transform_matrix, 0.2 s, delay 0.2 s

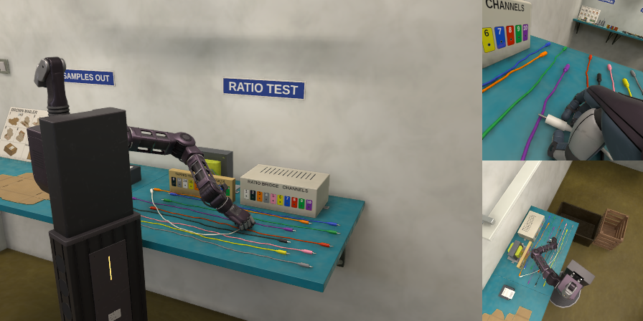R -320 -489 -1, 10 -43 -90, -97 -23 -1, 9, tips 15 24 91, 15 55 91, 6 36 62, -8 34 55, -18 33 50. Base. Camera -1280 645 724, 62 -72 -30, -76 -65 0
matrix: 0.200 -0.974 0.104 -0.320 -0.876 -0.226 -0.426 -0.489 0.438 -0.006 -0.899 -0.001; gripper: 0.009; thumb: 0.015 0.024 0.091; index: 0.015 0.055 0.091; middle: 0.006 0.036 0.062; ring: -0.008 0.034 0.055; little: -0.018 0.033 0.050
base: 0.000 0.000 0.000

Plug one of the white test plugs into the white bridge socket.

matrix: 0.201 -0.974 0.103 -0.320 -0.876 -0.226 -0.425 -0.489 0.437 -0.004 -0.899 -0.006; index: 0.015 0.055 0.092; middle: 0.006 0.037 0.062
